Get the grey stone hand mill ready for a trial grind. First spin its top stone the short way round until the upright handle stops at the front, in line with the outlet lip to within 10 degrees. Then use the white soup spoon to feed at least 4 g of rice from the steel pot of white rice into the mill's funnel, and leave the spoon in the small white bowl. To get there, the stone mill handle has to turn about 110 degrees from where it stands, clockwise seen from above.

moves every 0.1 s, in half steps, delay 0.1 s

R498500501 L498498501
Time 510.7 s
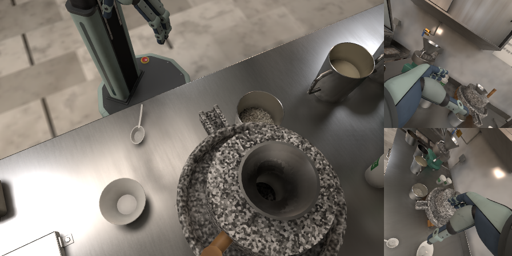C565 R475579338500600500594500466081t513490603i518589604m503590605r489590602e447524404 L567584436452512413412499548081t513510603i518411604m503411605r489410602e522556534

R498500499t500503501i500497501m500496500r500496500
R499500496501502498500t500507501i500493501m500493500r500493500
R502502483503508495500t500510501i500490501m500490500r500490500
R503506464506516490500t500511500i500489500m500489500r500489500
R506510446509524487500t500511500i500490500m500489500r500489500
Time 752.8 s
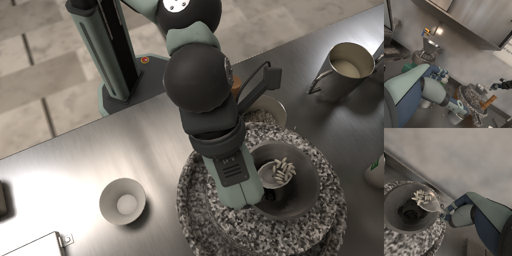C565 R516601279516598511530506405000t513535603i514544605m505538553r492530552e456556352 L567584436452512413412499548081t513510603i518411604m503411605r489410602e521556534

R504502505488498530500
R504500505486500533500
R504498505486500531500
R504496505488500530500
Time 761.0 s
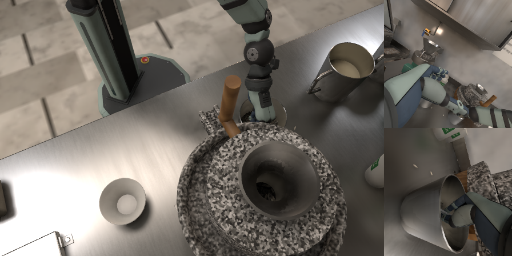C565 R538674338475595484545497411000t513535603i514544605m505538553r492530552e496576383 L568584436452512413412499548081t513510603i518411604m503411605r489410602e521556535

hold
hold
hold
hold
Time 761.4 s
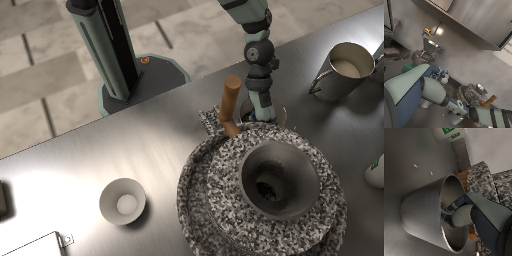C565 R538674338475595484545497411000t513535603i514544605m505538553r492530552e496576384 L568584436452512413412499548081t513510603i518411604m503411605r489410602e521556535

hold
hold
hold
R498496501501502498500
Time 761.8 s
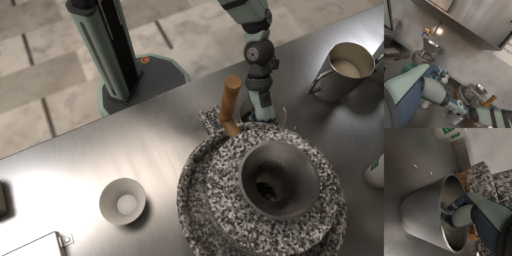C565 R538674338475595484545497411000t513535603i514544605m505538553r492530552e496576384 L568584436452512413412499548081t513510603i518411604m503411605r489410602e521556535

R496494501505506495500
R494490502508512490500
R494484502510520485500
R494480502510524483500
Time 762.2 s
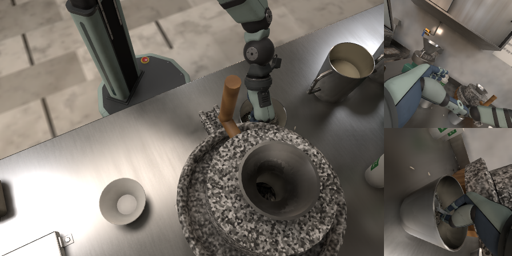C565 R537673339479597489539498408000t513535603i514544605m505538553r492530552e495575382 L568584436452512413412499548081t513510603i518411604m503411605r489410602e521556535

R494480502507526481500
R495484504509524479500
R492484502508524477500
R493484504508522475500
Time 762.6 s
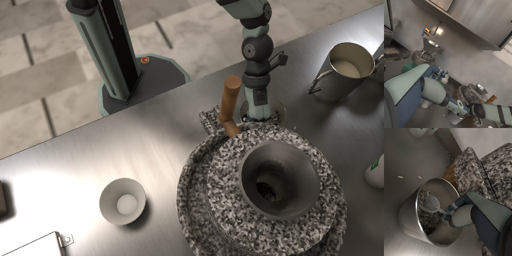C565 R537669339493600499520500402000t513535603i514544605m505538553r492530552e491571378 L568584436452512413412499548081t513510603i518411604m503411605r489410602e521556535

R494486502507522473500r500499502
R492486502507520471500i501494498r499500503
R492488502505516474500
R494492502503510481500r499500503
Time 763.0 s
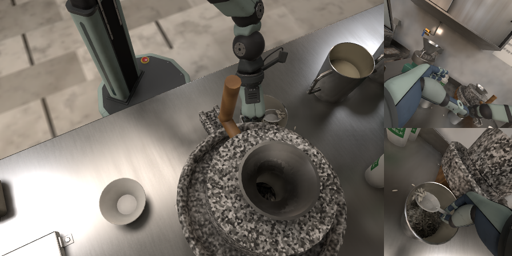C565 R537666340514599504505503400000t513536603i514544605m505538553r492529553e486566372 L568584436452512413412499548081t513510603i518411604m503411605r489410602e521556535

R496494501501506489500
R496496501501502496500r501498500
hold
hold
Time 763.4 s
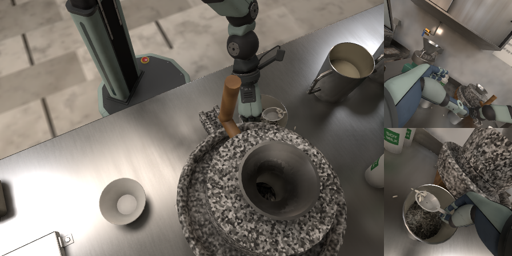C565 R536665340521598504501504400000t513536603i514545606m505538553r492529555e483565369 L568584436452512413412499548081t513510603i518411604m503411605r489410602e521556535

hold
hold
hold
R499500502
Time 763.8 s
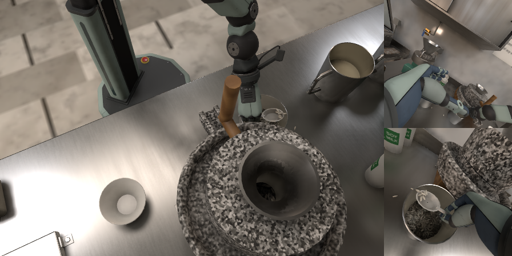C565 R536665340521598504501504400000t513536603i514545606m505538553r492528554e483565369 L568584436452512413412499548081t513510603i518411604m503411605r489410602e521556534

hold
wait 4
R496496501
R496492501502500499500
R499486502
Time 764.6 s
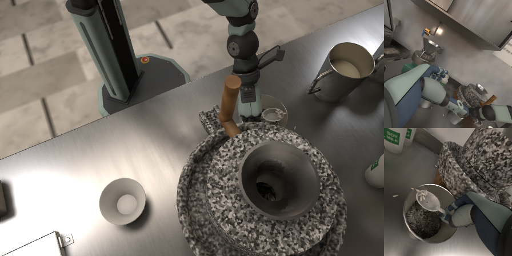C565 R536665340521598504502504400000t513536603i514545606m505538553r492528554e483565370 L568584436452512413412499548081t513510603i518411604m503411605r489410602e521556535

R497482503502500499500
R495478504502500501500
R495474504502500501500
R492470502502500499500
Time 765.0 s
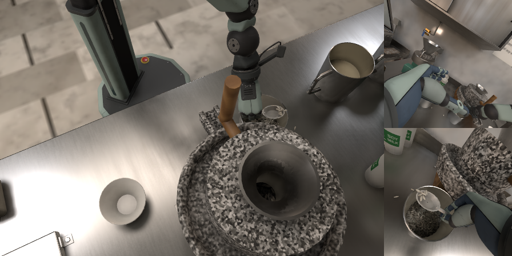C565 R536662341520598506501506400000t513536603i514545606m505538553r492528554e482562369 L568584436452512413412499548081t513510603i518411604m503411605r489410602e521556535

R490468503502500499500
R490464501
R490458501
R491452498500498500500
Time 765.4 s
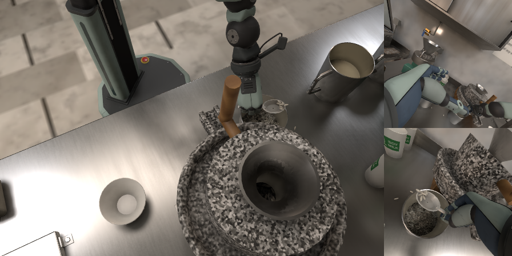C565 R535656341520598507502507400000t513536603i514545606m505538553r492528554e478557369 L568584436452512413412499548081t513510603i518411604m503411605r489410602e521556535

R495446497
R497442497500498500500
R498440494
R498440494500498500500
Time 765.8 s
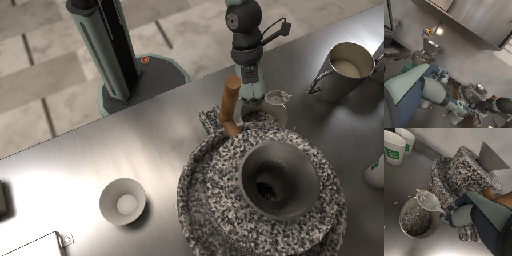C565 R534643341520598507503507400000t513536603i514545606m505538553r492528554e472550370 L568584436452512413412499548081t513510603i518411604m503411605r489410602e521556535

R500440494500496500500
R500440494
R498438494502498499500
R500438492502496499500
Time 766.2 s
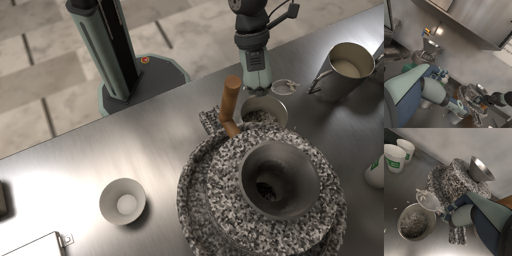C565 R534630339520598507505507400000t513536603i514545606m505538553r492528554e467544372 L568584436452512413412499548081t513510603i518411604m503411605r489410602e521556534

R499440488500496500500
R500444484500496500500
R500446477500496500500
R500448471500496500500
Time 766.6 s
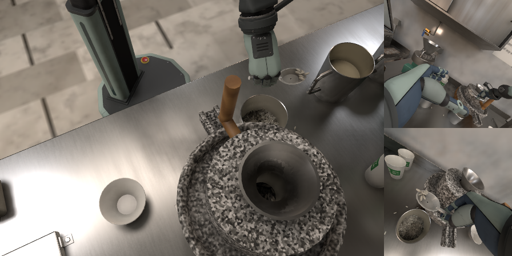C565 R535617336520598509508507401000t513536603i514545606m505538553r492528554e462540374 L567584436452512413412499548081t513510603i518411604m503411605r489410602e521556534

R501450466500494500500
R501450465500494500500
R500452463500494500500
R498456461498494499500
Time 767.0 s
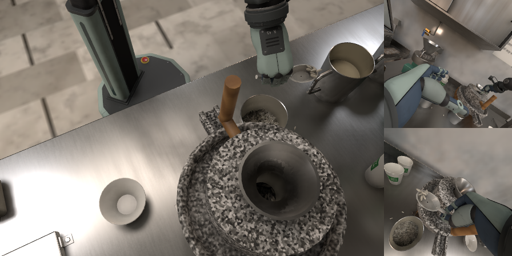C565 R535608330519598509511507401000t513536603i514545606m505538553r492528554e460538374 L568584436452512413412499548081t513510603i518411604m503411605r489410602e521556534

R495462458498494499500
R490470455500494500500
R487478452500494500500
R481484447500494500500
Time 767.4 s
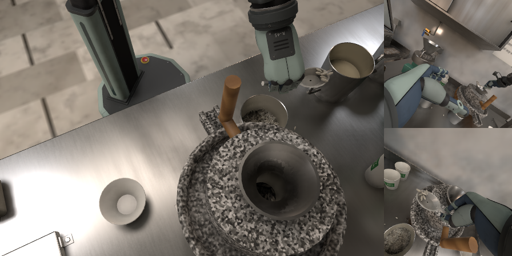C565 R535598320519598510516507402000t513536603i514545606m505538553r492528554e460539373 L568584436452512413412499548081t513510603i518411604m503411605r489410602e521556534

R479488446500494500500
R476492444499494498500
R477494446499494498500
R476498451500496500500
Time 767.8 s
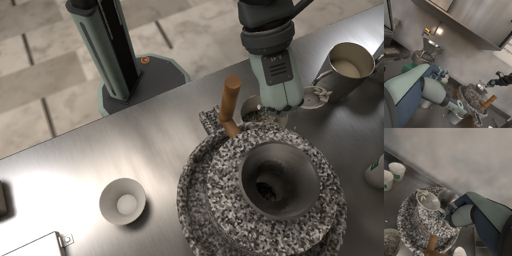C565 R531595308519598511521507403000t513536603i514545606m505538553r492528554e458541368 L568584436452512413412499548081t513510603i518411604m503411605r489410602e521556534

R475502453498496501500
R473506456498496501500
R474508457498496501500
R472510460499494502500
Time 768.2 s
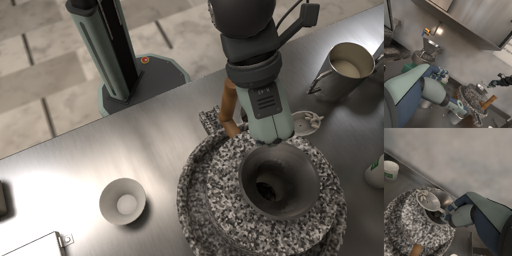C565 R526596296518598511525507403000t513536603i514545606m505538553r492528554e457545363 L568584436452512413412499548081t513510603i518411604m503411605r489410602e521556534

R472512460
R472512458500496500500
R472510460500496500500
R476508465498496501500
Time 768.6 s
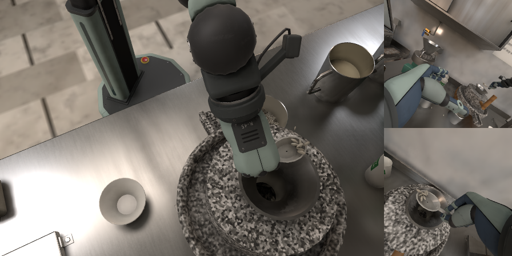C565 R521599287516598512528507404000t513536603i514545606m505538553r492528554e456549358 L568584436452512413412499548081t513510603i518411604m503411605r489410602e521556534

R479506470498496501500
R484506480
R489502489500498500500
R493500496
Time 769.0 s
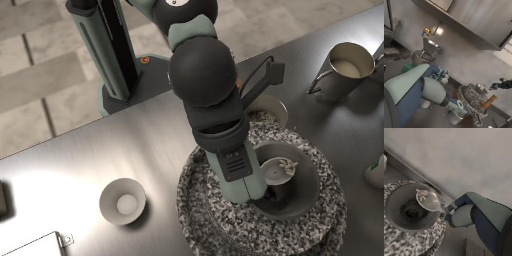C565 R517601279515598512531507405000t513536603i514545606m505538553r492528554e456553355 L567584436452512413412499548081t513510603i518411604m503411605r489410602e521556534

hold
hold
hold
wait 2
R500496506
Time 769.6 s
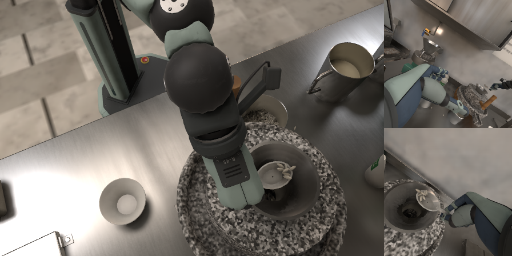C565 R516601279515598512531507405000t513536603i514545606m505538553r492528554e456554354 L567584436452512413412499548081t513510603i518411604m503411605r489410602e521556534

hold
hold
hold
R499498502499500504500
R499498502496500509500
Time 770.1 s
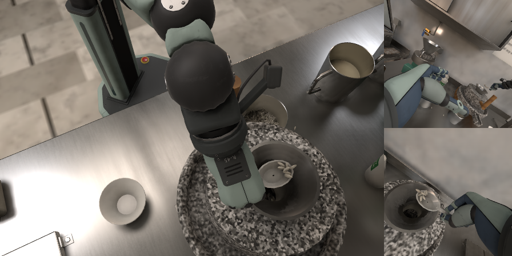C565 R516601279515598512531507405000t513536603i514545606m505538553r492528554e456553354 L567584436452512413412499548081t513510603i518411604m503411605r489410602e521556534

R499500504492500517500
R502500506490500525500
R504500505488500530500
R504502505486500531500
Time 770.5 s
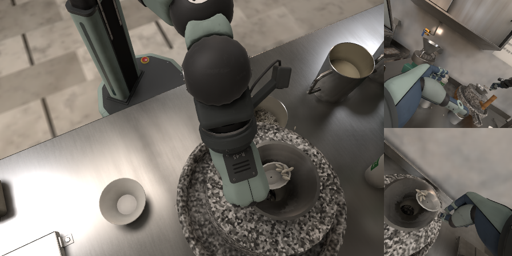C565 R516601279502600507530506405000t513536603i514545606m505538553r492528554e463555357 L567584436452512413412499548081t513510603i518411604m503411605r489410602e521556534

R502500506488500530500
R502498506488500530500
R504494505486500531500
R506492507486500533500
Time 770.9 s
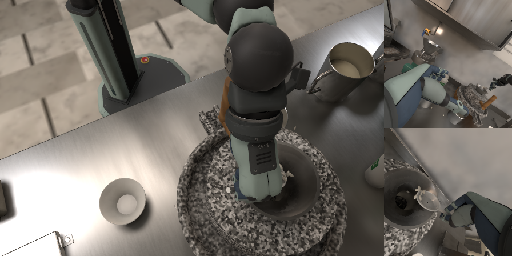C565 R517602279479598497529504404000t513536603i514545606m505538553r492528554e474561361 L568584436452512413412499548081t513510603i518411604m503411605r489410602e521556534

R508492506488500532500
R508494508488500530500
R507496509487498528500
R504496507489498528500
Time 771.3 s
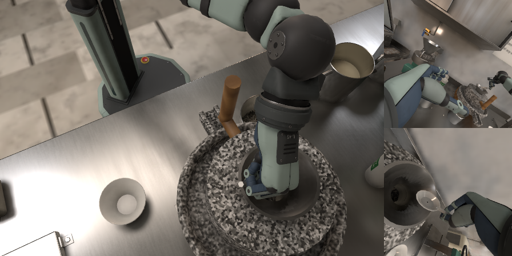C565 R518600279458590489529502404000t513536603i514545606m505538553r492528554e482574362 L568584436452512413412499548081t513510603i518411604m503411605r489410602e521556535

R498496509491500521500
Re499498498
R493498506499500502500
hold
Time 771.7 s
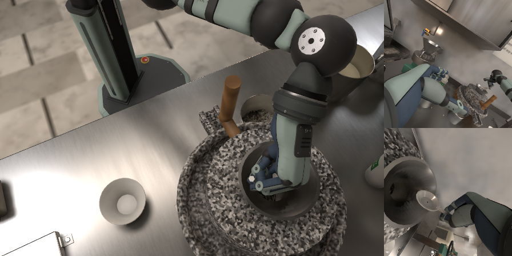C565 R519600280443580482529499404000t513536603i514545606m505538553r492528554e482579360 L567584436452512413412499548081t513510603i518411604m503411605r489410602e521556535

hold
hold
hold
hold
Re497508490
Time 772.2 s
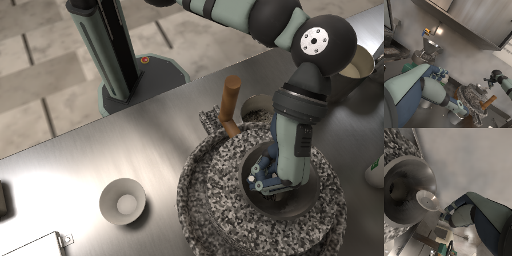C565 R519599280442580482529499404000t513536603i514545606m505538553r492528554e482578360 L568584436452512413412499548081t513510603i518411604m503411605r489410602e521556535

hold
hold
R495496505501500498500e509484516
R496488507500498494500e516468529
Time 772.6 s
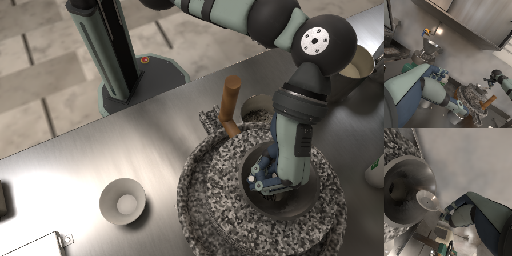C565 R519600279443580482529499404000t513536603i514545606m505538553r492528554e481579359 L567584436452512413412499548081t513510603i518411604m503411605r489410602e521556535

R498470515501492487500e517446545
R499458525502488483500e509428554
R512458551502488485500e504424561
R526472572501490489500e508440566
